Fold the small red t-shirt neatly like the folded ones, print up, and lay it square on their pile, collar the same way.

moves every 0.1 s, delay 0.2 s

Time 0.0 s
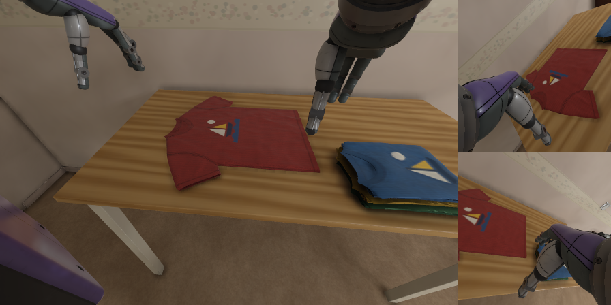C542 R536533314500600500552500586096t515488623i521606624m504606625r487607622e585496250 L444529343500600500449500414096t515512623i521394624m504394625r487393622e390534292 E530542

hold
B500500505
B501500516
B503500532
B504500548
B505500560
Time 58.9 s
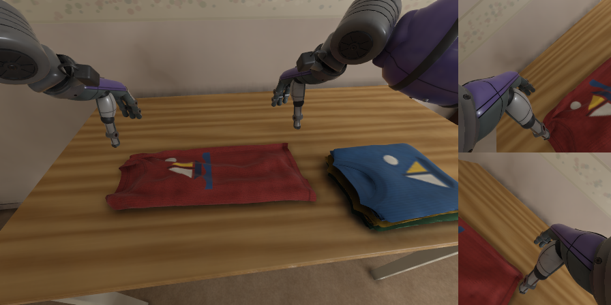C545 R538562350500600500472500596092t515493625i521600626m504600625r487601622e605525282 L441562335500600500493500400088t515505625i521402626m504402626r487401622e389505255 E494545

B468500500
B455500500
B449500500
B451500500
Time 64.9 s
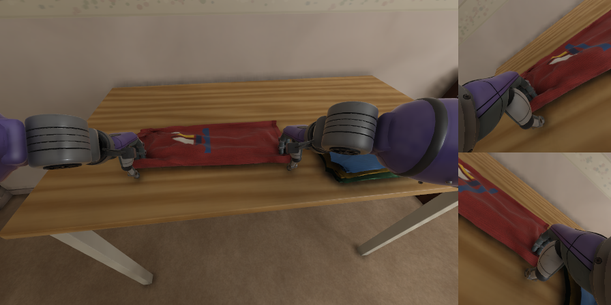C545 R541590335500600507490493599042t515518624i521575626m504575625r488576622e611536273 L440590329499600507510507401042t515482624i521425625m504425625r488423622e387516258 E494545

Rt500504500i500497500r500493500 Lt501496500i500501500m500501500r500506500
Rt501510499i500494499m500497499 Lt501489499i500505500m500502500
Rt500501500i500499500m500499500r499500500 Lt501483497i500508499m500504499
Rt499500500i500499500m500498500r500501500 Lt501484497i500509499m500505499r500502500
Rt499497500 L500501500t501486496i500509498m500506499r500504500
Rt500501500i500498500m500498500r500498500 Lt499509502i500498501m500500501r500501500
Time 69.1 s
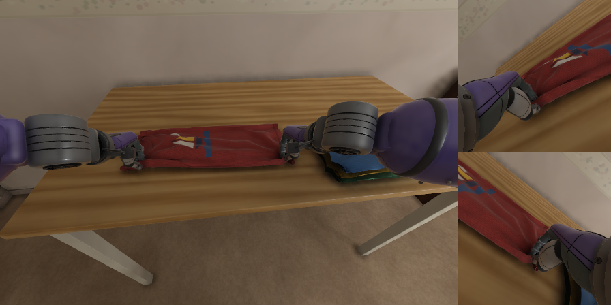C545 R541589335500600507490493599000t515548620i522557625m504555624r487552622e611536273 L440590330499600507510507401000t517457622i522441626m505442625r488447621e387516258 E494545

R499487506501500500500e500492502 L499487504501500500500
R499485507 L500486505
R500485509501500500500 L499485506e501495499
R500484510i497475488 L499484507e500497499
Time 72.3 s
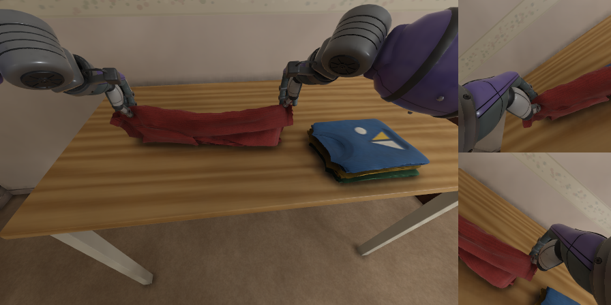C545 R539560358498598518490482598000t515548621i521557626m503554624r487550622e604527282 L438560349498598518510518402000t517457622i523441626m505442625r487447622e391505260 E494545

R499485508502500500500 L499485506502500501500
R499484507502500500500 L499483506503500501500
R500482506503500500500 L499482506503500500500
R500481505503500501500 L499481505503500500500
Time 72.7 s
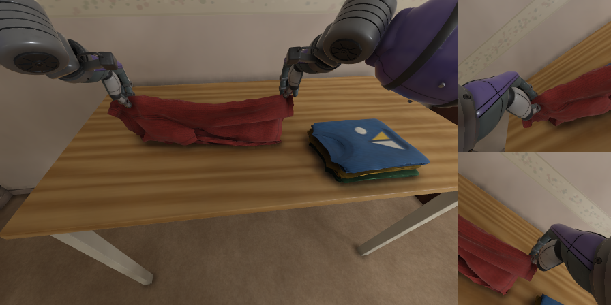C545 R539555362498598521490479597000t515548621i521557626m503554624r487550622e603525283 L438555351498598520510521403000t517457622i523441626m505442625r487447622e392503260 E494545

R500481504503500501500 L499480504e500497498
R500480503503500500500 L499480502502500500500
R499479501e499490500 L499480500503500500500
R499479500502500500500e500489499 L500479499503500500500
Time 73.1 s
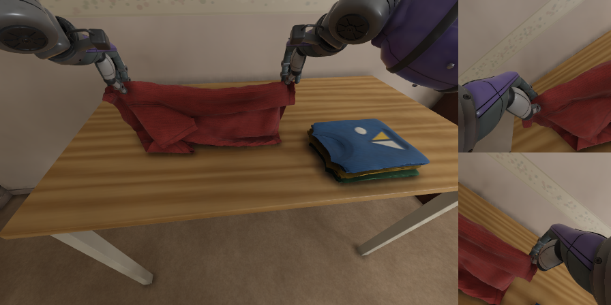C545 R539547364497597524490475596000t515548621i521557626m503554624r487550622e602523284 L437546354498597524510524404000t517457622i523441626m505442625r487447622e393501259 E494545

R500480499503500500500 L500479499502500501500
R501480499 L500479500502500501500
R501479499502500501500 L500480499502500500500
R500480499502500501500 L500481498502500500500m500513494
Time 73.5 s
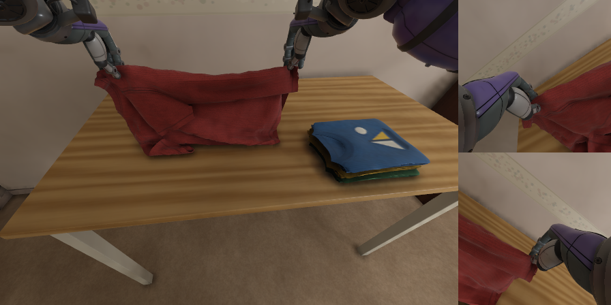C545 R538538364497596528490472595000t515548621i521557626m503554624r487550622e601519284 L437538354497596528510528404000t517457622i523441626m505442625r487447622e393498258 E494545

R500481498502500500500 L500480498502500500500
R501482498502500500500 L500482498502500500500r500501500
R501483497502500500500 L500483497502500500500t504466480
R500484497502500500500 L500484497502500500500
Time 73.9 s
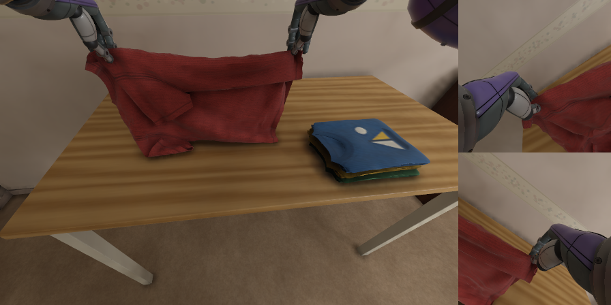C545 R539529364497595530490469595000t515548621i521557626m503554624r487550622e601516284 L437529353497595531510531405000t517457622i523441626m504442625r487447622e393495256 E494545

R500486496502500500500 L500486497
R501488497 L500488497501500501500m501514494
R501490497501500500500 L500490497501500501500i496527487
R500494498 L501495498501500500500t504466479
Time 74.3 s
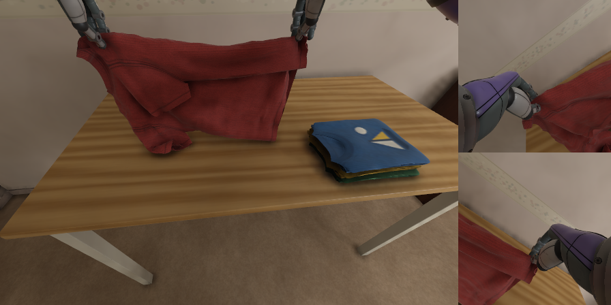C545 R539522363497594533490467594000t515548621i521557626m503554624r487550622e601514284 L437522352497594533510533406000t517456622i523440626m504442625r487448622e394493254 E494545

L500498499r500501500
hold
hold
hold
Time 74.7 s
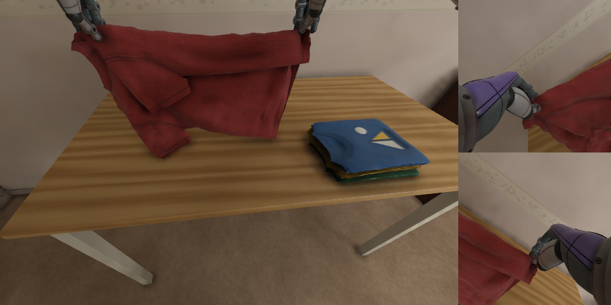C545 R539519362497594534490466593000t515548621i521557626m503554624r487550622e601513283 L437520351496594534509534407000t517456622i523440626m505442626r487448622e394492253 E494545

hold
hold
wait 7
R500500504 L500500504
R500500509501500501500 L499500508501500500500
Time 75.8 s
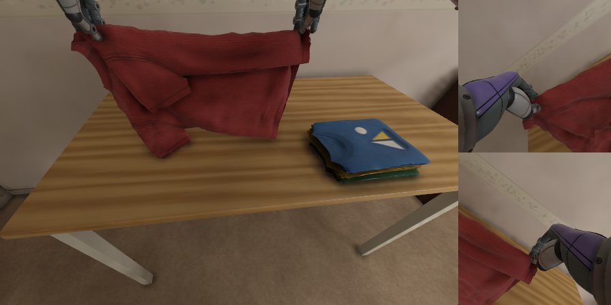C545 R539520362497594534490466594000t515548621i521557626m503554624r487550622e601513283 L437520351497594534509534407000t517456622i523440626m505442626r487448622e393492253 E494545

R500501512 L499501511
R500501512502500501500 L498501512501500500500
R500501512 L498501513502500500500
R500502514502499501500 L498502514
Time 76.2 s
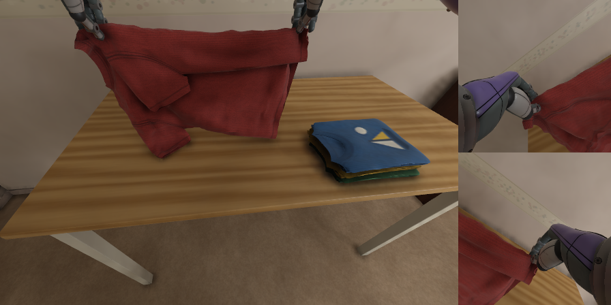C545 R539520366496593535491465593000t515549621i521557626m503554624r487550622e599513285 L437520355497594535509535407000t517456622i523440626m505442626r487448622e395492255 E494545

R499503515 L498503515502500500500
R499504515502500501500 L498504515502500501500e503505509
R499504515502500501500 L497504514502499501500
R499505514502500501500 L498505514503500500500
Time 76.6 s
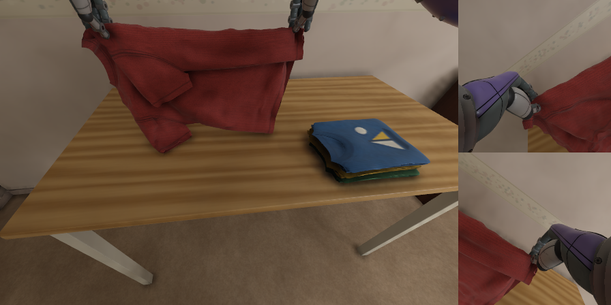C545 R539521372495593537490463592000t515549621i521557626m503554624r487550622e598514286 L436521361496593537509537408000t517456622i523440626m505442626r487448622e396493258 E494545

R499507514503500501500 L499507514503500500500
R499510513503500501500 L499510513503500500500
R499513513503499501500 L499513513503500500500
R499516512503499502500 L498515512503500500500
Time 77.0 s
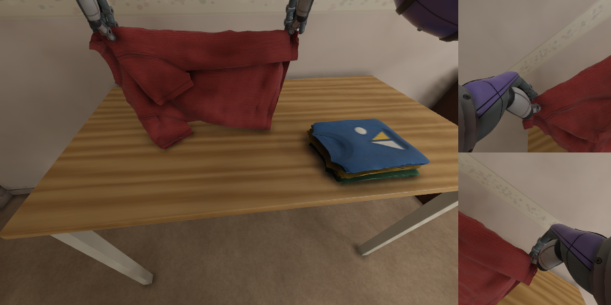C545 R538523378493591540491460591000t515549621i521557626m503554624r487550622e596516288 L435524367496591540509540409000t517456622i523440626m505442626r487448622e398495262 E494545

R499517511 L498517511
R500518511502500501500 L499517511503500500500
R499516512503500501500 L499517512
R499515512503500501500 L499516511502500501500
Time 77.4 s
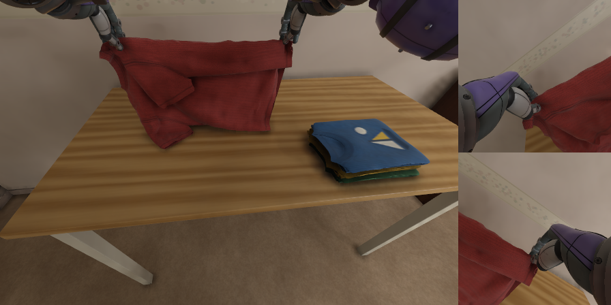C545 R538530383491590543491457590000t515549621i521557626m503554624r487550622e595520289 L435530372496590543509544410000t517456622i523440626m505442626r487448622e399498265 E494545

R499514511502499501500 L498514511502500501500
R499514510502499501500 L498514511502500500500
R499514510 L498513511502500500500
R499513510502500501500 L499513510502500500500
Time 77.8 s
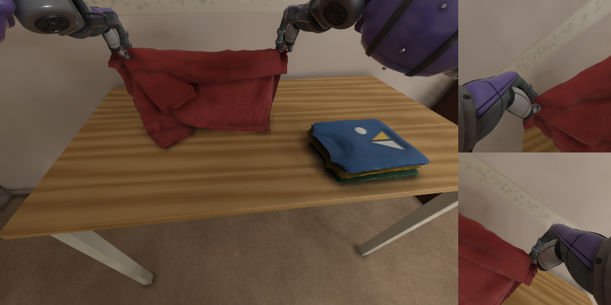C545 R537537388490588546490453588000t515549621i521557626m504554624r487550622e594523290 L434537378495589546509546412000t517456622i523440626m505442626r487448622e400501268 E494545

R499512510 L499512509
R499512509501500501500 L499512508502500500500
R499510507 L499510508
R499510507501500501500 L499509507
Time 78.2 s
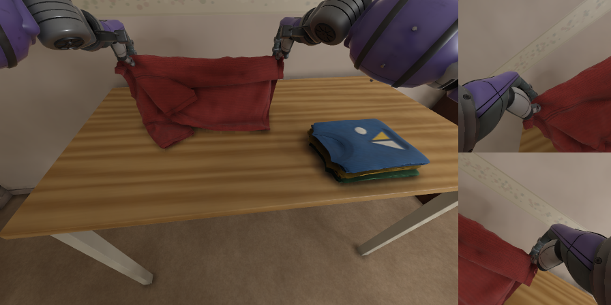C545 R537542393489587547491452587000t515549621i521557626m504554624r487550622e593527292 L434542382495588548509548413000t517456622i523440626m505442626r487448622e401505271 E494545

R500508506e499501500 L500508506501500500500
R500506505501500500500 L500507505
R500503503
L499501501
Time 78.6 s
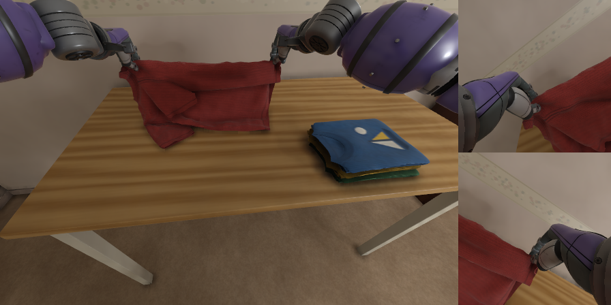C545 R537546395488587548491451587000t515549621i521557626m504554624r487550622e591528293 L434546385495587549509550414000t517456622i523440626m505442626r487448622e402507273 E494545

hold
hold
hold
hold
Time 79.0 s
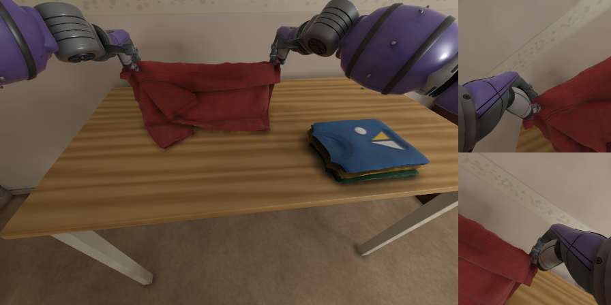C545 R536547396488587549491450586000t515549621i521557626m504554624r487550622e591529293 L433547385495587550509550414000t517456622i523440626m505442626r487448622e403508274 E494545

hold
hold
hold
hold
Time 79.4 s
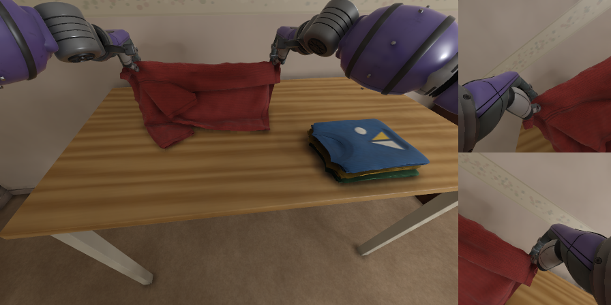C545 R536547396488587549491450586000t515549621i521557626m504554624r487550622e591529293 L433547385495587550509550414000t517456622i523440626m505442626r487448622e403508274 E494545

hold
R499501499501500500500 L499501500
R498502498 L498502499501500500500
R498503498501499501500 L497504499
R498504497 L497504499501500500500
R498505496501500501500 L498504499
R498505496 L498505499501500500500
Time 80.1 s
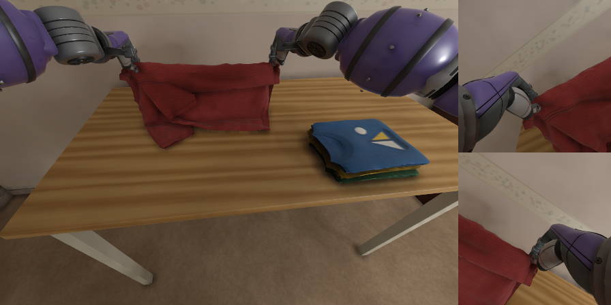C545 R536548395487586550491449586000t515549621i521557626m504554624r487550622e592529293 L433548385495586550509551414000t517456622i523440626m505442626r487448622e402509274 E494545

R498506495501500500500 L498506498502500501500
R498507494501499501500 L498507497
R497507493501499501500 L498507496501500500500
R498507493501500501500 L498507495
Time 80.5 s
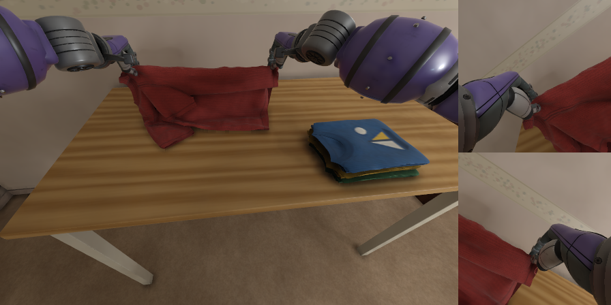C545 R535550394487585551492448585000t515549621i521557626m504554624r487550622e593531292 L432550385495585552509552415000t517456622i523440626m505442626r487448622e401511273 E494545

R498509491501500501500 L498509493501500500500
R499511489501499501500 L498510491502500500500
R499512487501499501500 L499511490
R499512485501499501500 L499512488501500500500
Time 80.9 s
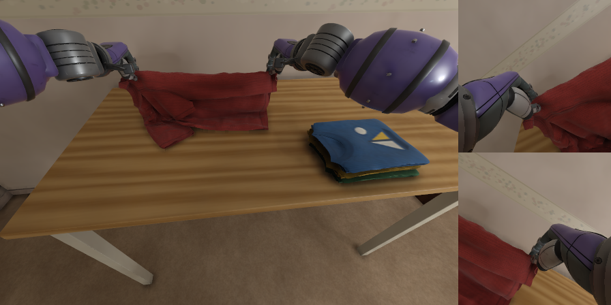C545 R534554390485584552492447584000t515549621i521557626m504554624r487550622e596535289 L431554382494584553509554416000t517456622i523440626m505442626r487448622e397514271 E494545

R499513484501499501500 L499513486501500500500
R500513483501499501500 L499513485501500500500
R500513483501499501500 L500513485501500500500
R500514482501499502500 L499514484501500500500
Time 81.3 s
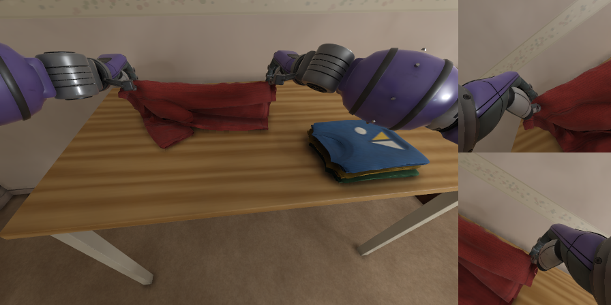C545 R533558384483583553491445583000t515549621i521557626m504554624r487550622e599537287 L430558377494583555509555417000t517456622i523440626m505442626r487448622e395516268 E494545

R500514482501499502500 L500514484501500500500
R500514483501499501500 L499514485501500500500e491513490
R499513484501499501500e504527489 L500513486501500500500
R498511485e497551485 L499513487
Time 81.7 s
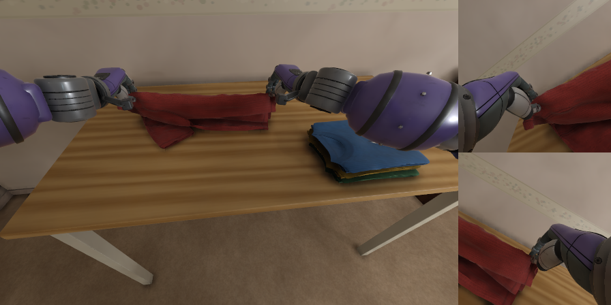C545 R533564377481582554491443582000t515549621i521557626m504554624r487550622e603541282 L430564371494582556509557418000t517456622i523440626m505442626r487448622e391520264 E494545

R499511485e487565482 L500512487
R501511485500500501500e478570478 L500513486
R502512485e469570475 L500513486
R502512486501500501500e460565474 L500512487
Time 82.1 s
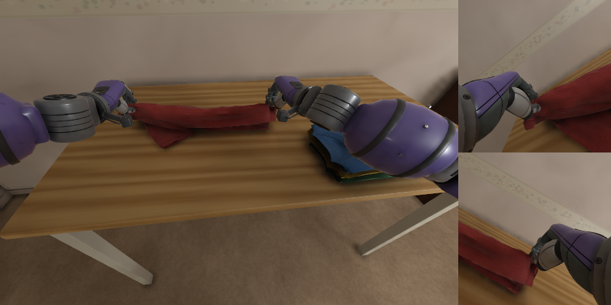C545 R532569369479581555491443582000t515549621i521557626m503554624r487550622e599567274 L430570364494582557509557419000t517456622i523440626m505442626r487448622e387525260 E494545

R502512486e452559473 L501512487
R503511486500500500500e451547475 L500511487
R502511486e457535477 L500511487
R501510486500500501500e470524479 L501511487
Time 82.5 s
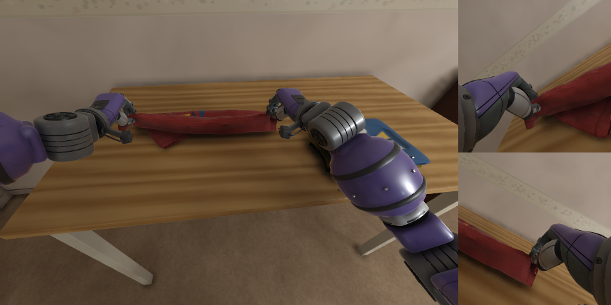C545 R533574363478581555491442581000t515549621i521557626m504554624r487550622e586586265 L430574359494582557509557419000t517456622i523440626m505442626r487448622e386527258 E494545

R501510486e481516481 L501510488
R501508487e488511483 L501509489e498501496
R500508488e492509485 L500508489e498498497
R500508487e494508485 L500507490e498498497
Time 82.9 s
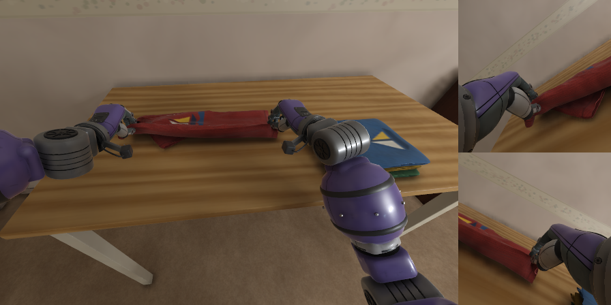C545 R533578357477581554492443582000t515549621i521557626m504554624r487550622e572598256 L430579354494582557509557419000t517456622i523440626m505442626r487448622e384529255 E494545

R500507488e497506485 L500507491e498501497
R501507489500499501500e498505485 L501506491e498502496
R501507489 L501506491e498502496
R501507489 L501506491e499499498
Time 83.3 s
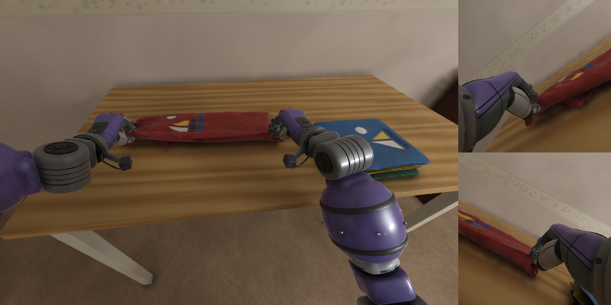C545 R534582352477581554492443582000t515549621i521557626m504554624r487550622e569601250 L430582349494582557509557419000t517456622i523440626m505442626r487448622e383529254 E494545

R500505490 L500506492e499499498
R500505491 L500505494e500497500
R501505492 L500504494
R501505492 L501503494
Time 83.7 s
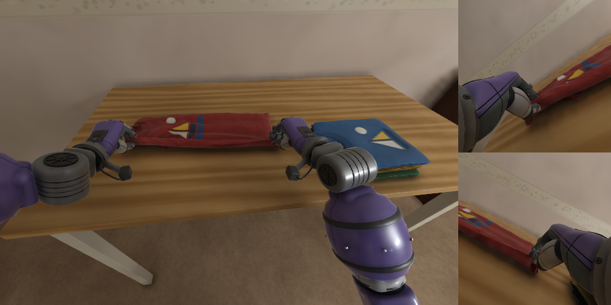C545 R534585347476581554491443581000t515549621i521557626m504554624r487550622e569603244 L431585345494582557509557419000t517456622i523440626m505442626r487448622e383529253 E494545

R501504493 L500503494
R500503494 L500503495
R500502496500500501500
hold
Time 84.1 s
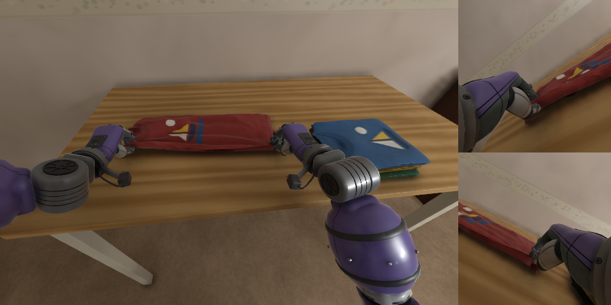C545 R534587344476581554491443581000t515549621i521557626m504554624r487550622e570603239 L431586343494582557509557419000t517456622i523440626m505442626r487448622e382529252 E494545

hold
hold
hold
hold
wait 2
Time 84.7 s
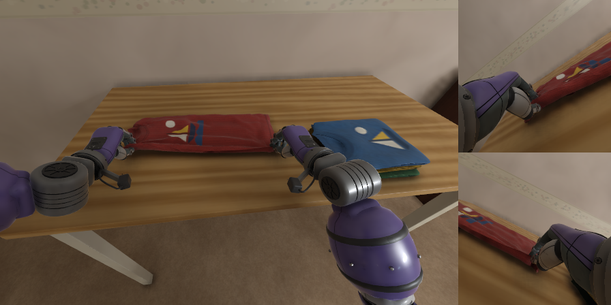C545 R534587343475580554492443582000t515549621i521557626m504554624r487550622e570604238 L431587342494582557509557418000t517456622i523440626m505442626r487448622e382529252 E494545

hold
L500500498
R500500499 L500501496
R500500498 L500501495
R501500497 L500501494
R501500497 L500500494
R500501497e497501497 L500500493
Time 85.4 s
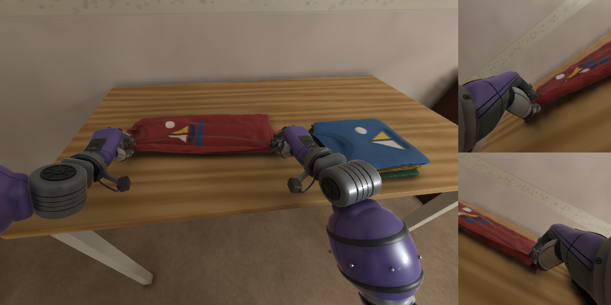C545 R534587342475580554492443582000t515549621i521557626m504554624r487550622e570604238 L431587341494582557509557418000t517456622i523440626m505442626r487448622e382529251 E494545

R500501498e497501497 L500500493
R500500498e498501498 L500501494
R500500498e499500498 L500501495
R500501498e500500498 L500500496
